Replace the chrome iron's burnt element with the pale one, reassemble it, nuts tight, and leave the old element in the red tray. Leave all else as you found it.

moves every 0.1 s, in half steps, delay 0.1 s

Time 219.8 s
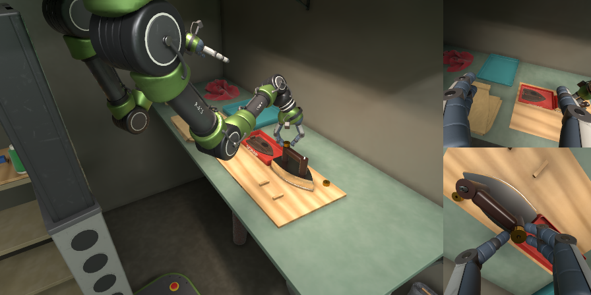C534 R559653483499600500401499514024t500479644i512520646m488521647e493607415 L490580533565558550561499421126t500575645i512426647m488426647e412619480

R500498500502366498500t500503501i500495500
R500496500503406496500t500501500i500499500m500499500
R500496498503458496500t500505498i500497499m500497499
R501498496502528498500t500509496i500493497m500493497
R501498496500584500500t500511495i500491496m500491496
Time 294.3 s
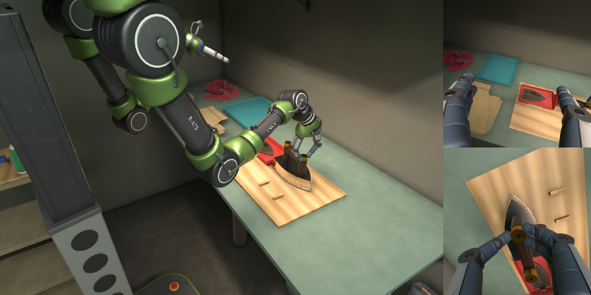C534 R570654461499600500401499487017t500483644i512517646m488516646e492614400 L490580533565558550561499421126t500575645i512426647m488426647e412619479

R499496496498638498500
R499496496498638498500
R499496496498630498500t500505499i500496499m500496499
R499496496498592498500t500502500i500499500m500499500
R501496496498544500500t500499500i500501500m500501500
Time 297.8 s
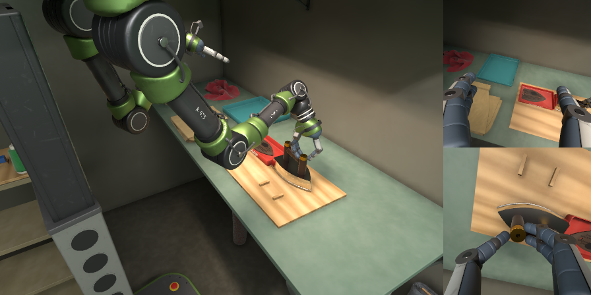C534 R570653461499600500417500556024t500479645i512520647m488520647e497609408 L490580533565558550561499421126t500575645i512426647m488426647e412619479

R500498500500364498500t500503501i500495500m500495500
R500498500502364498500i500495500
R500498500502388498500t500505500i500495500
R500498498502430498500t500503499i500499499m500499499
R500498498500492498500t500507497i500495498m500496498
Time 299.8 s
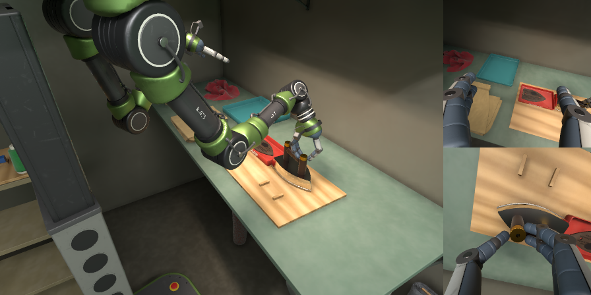C534 R570653461499600500417499555025t500479645i512520647m488520647e497609408 L490580533565558550561499421126t500575645i512426647m488426647e412619479

R500498500500364498500t500505500i500495500m500495500
R500498500500364498500i500495500
R500498500502388498500i500495500
R500498498503430496500t500502499i500499499m500499499
Rt500506497i500495498m500496498
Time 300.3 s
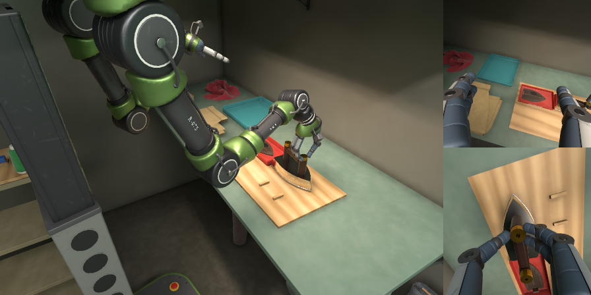C534 R570654461499600499407499463019t500481646i512518647m488517647e492614398 L490580533565558550561499421126t500575645i512426647m488426647e412619479

Rt500510495i500491496m500492496
R500498498t500511496i500490497m500491497
Ri500490497m500491497
R500496498500508500500m500491497
R499496496500544502500
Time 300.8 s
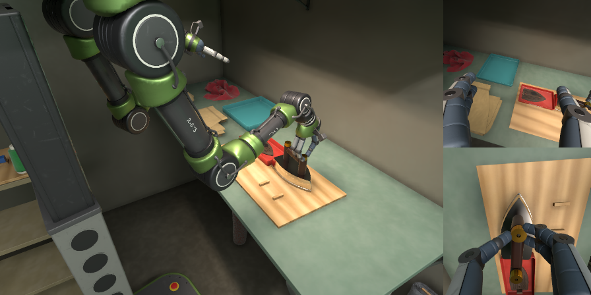C534 R570654461500600500413500450016t500484644i512517646m488517646e491615396 L490580533565558550561499421126t500575645i512426647m488426647e412619479

R499496496500586502500
R499498494500618500500
R499496496500632498500
R499496496500636498500
R499496496498638498500
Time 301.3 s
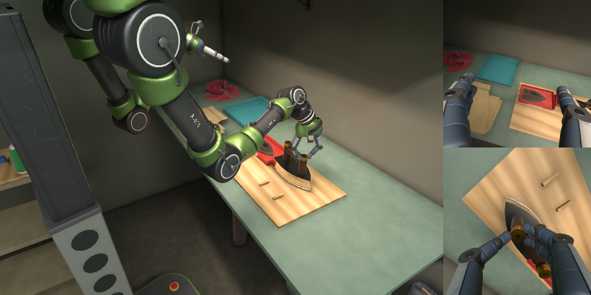C534 R570654461499600500401499517016t500483645i512516646m488516646e493613402 L490581533565558550561499421126t500575645i512426647m488426647e412619479

R499496496498638498500
R499496496498630498500t500508497i500493498m500493498
R499496496498594498500t500503499i500498499m500498499
R499496496498544500500t500499500i500501500m500501500
R498498498500478500500t500498500i500502500m500502500
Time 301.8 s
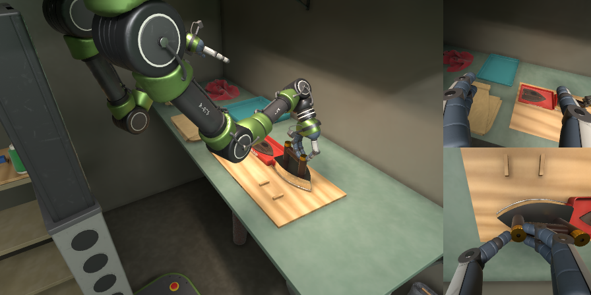C534 R570654461500600500450500586018t500483645i512517647m488517646e501605412 L490580533565558550561499421126t500575645i512426647m488426647e412619479

R500498498500424500500t500496500i500503500m500503500
R500498498500390500500
R500498498500378500500t500498500
R500498498500376500500i500501500
R500498500500376498500t500502501i500496500m500496500
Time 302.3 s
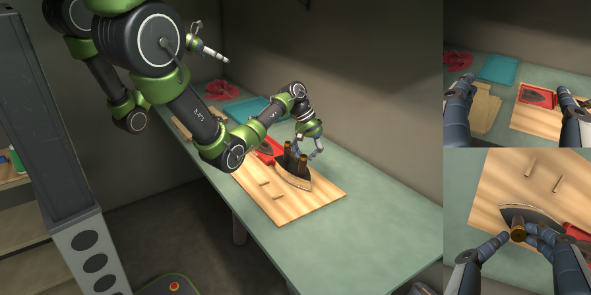C534 R570653461499600500410499543025t500479645i512520647m488520646e497609407 L490580533565558550561499421126t500575645i512426647m488426647e412619479

R500498500500376498500t500503501i500495500
R500498500500382498500t500504500i500495500m500495500
R500498498500416498500t500501500i500499500m500499500
R500498498502462498500t500504498i500496498m500497499
R500498498502524498500t500509496i500492496m500494497
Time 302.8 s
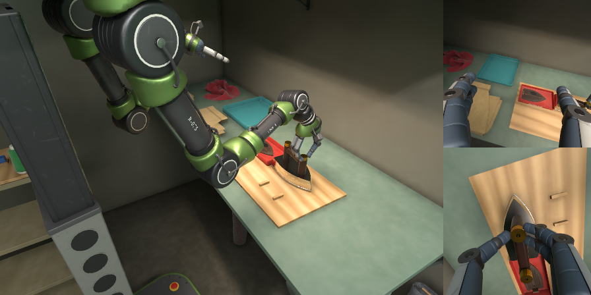C534 R570653461500600499406500466020t500481646i512518647m488517647e491614398 L490580533565558550561499421126t500575645i512426647m488426647e412619479

R499498496500574500500t500511495i500489496m500491496
R499498496500608500500m500491497
R499496496500622500500t500510496
R499496496500626498500
R499496496498626498500
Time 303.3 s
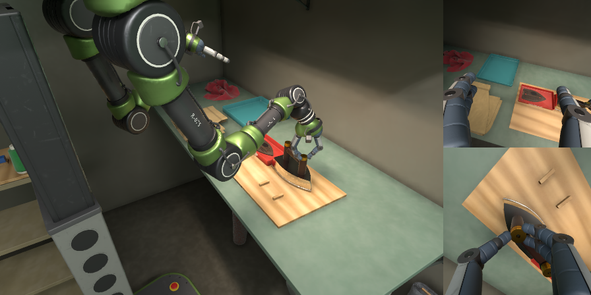C534 R570654461499600500403499525016t500483644i512516646m488516646e493612402 L490580533565558550561499421126t500575645i512426647m488426647e412619479

R499496496498626498500m500491497
R498496498498618498500t500508498i500493498m500493498
R501496496498584498500t500503499i500498499m500498499
R500496498498538500500t500499500i500501500m500501500
R500496498500472500500t500498500i500502500m500502500
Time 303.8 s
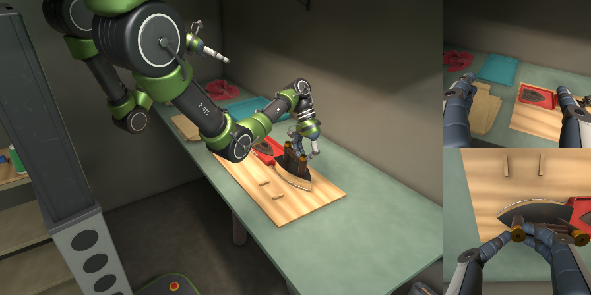C534 R570654461500600500450500586018t500483645i512517646m488517646e501605412 L490580533565558550561499421126t500575645i512426647m488426647e412619479

R500496500502418502500t500497500i500502500m500502500
R498498498500382500500m500502500
R498498498500368500500
R500498498500364498500i500502500m500502500
R500498500500362498500t500502501i500496500m500496500
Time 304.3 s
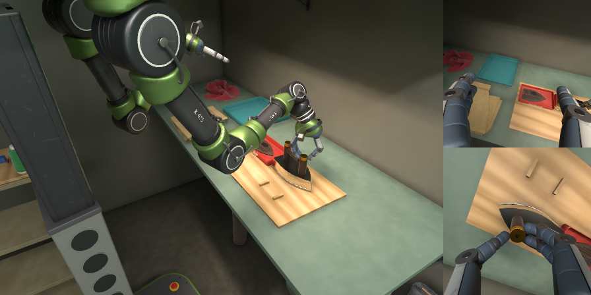C534 R570653461499600500408499538023t500479645i512519646m488520646e496610407 L490580533565558550561499421126t500575645i512426647m488426647e412619479

R500498500500362498500t500503501
R500498500500370498500
R500498500503408496500t500501500i500500499m500501500
R500498498t500506498i500497499m500497499
Rt500510495i500493497m500494497
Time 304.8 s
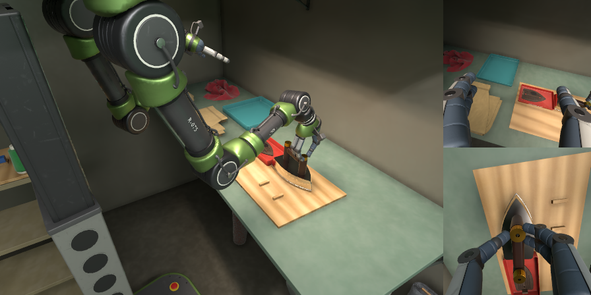C534 R570653461499600499410499457020t500480646i512517647m488517646e491614397 L490580533565558550561499421126t500575645i512426647m488426647e412619479

Ri500492497m500493497
Rt500510496i500491497m500492497
R498496498500500500500t500509497m500492498
hold
Rt500510497
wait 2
R498498498500508500500
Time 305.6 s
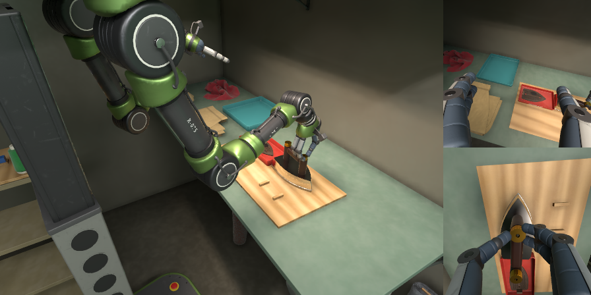C534 R571653461500600500413500450017t500482645i512516646m488516646e491615396 L490580533565558550561499421126t500575645i512426647m488426647e412619479

R498498498500546500500t500515494i500488496m500489496
R499498496500590500500t500516493i500487495m500488495
R499498496500622500500m500487495
R501498496500628498500t500517493i500487495m500487495
R500496498500594498500
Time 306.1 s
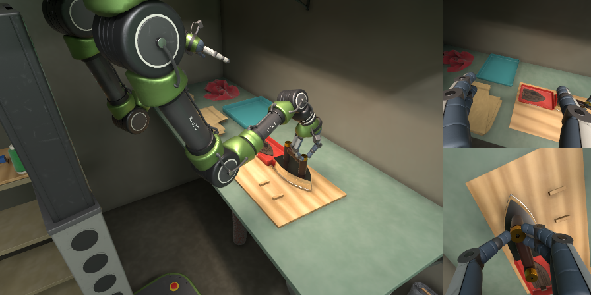C534 R570654461499600500401499489016t500483645i512515646m488515646e492614400 L490580533565558550561499421126t500575645i512426647m488426647e412619479

R500496498500552498500
Rm500486495
hold
hold
hold
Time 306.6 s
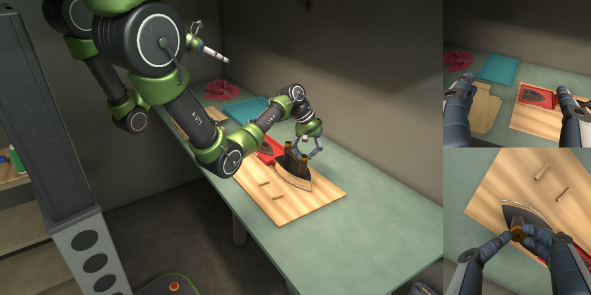C534 R571654461500600500405500530016t500483644i512515646m488516646e494611404 L490580533565558550561499421126t500575645i512426647m488426647e412619479

hold
hold
R500496498
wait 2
R500496498500538500500
R498496498500574500500
R498496498500602500500
R498496498498604498500
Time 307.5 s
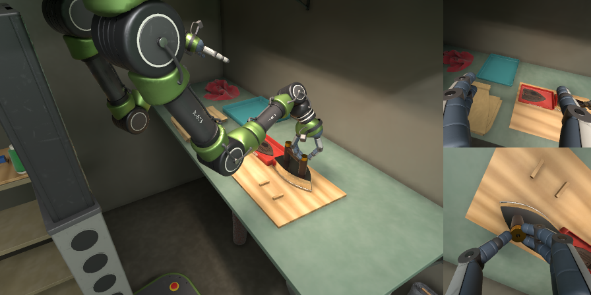C534 R571654461499600500411499546015t500483644i512515646m488516646e496610406 L490580533565558550561499421126t500575645i512426647m488426647e412619479

R498496498498578498500
hold
Ri500490496m500484493
hold
hold
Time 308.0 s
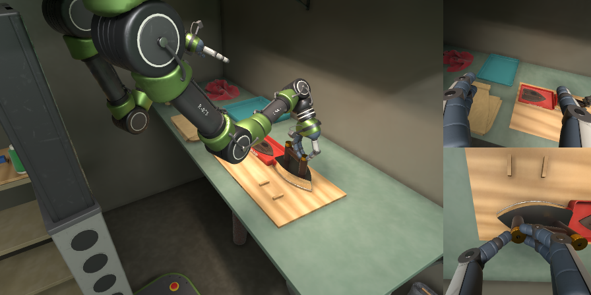C534 R570653460500600500443501582014t500483644i512512645m488517647e501605412 L490580533565558550561499421126t500575645i512426647m488426647e412619479

hold
Rt500508497i500496498m500491497
R500496500t500499500i500499500m500499500
Rt500498500i500502500m500501500
R500496500500494500500t500497500i500503500m500502500
R500498500502458500500t500497500i500504500m500503500
R500500500502418502500
